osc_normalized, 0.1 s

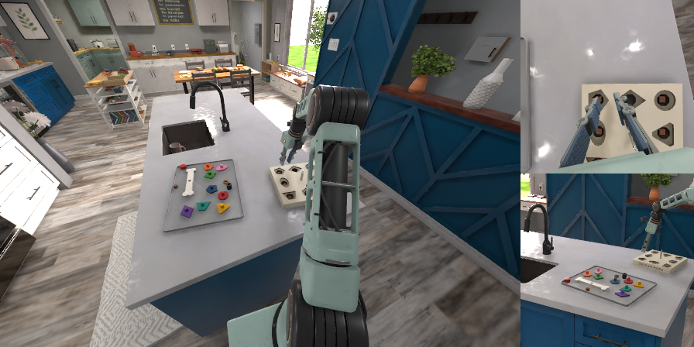R 654 -207 102, 25 4 -97, 18 -98 1, 31. Base. Head -16 41. Camera 1 112 629, 73 -20 -65, -27 -96 0

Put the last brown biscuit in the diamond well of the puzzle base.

[0.011, 0.146, 0.008, 0.002, -0.006, 0.066, 0.55, 0.000, 0.000, 0.000, 0.000, 0.000]
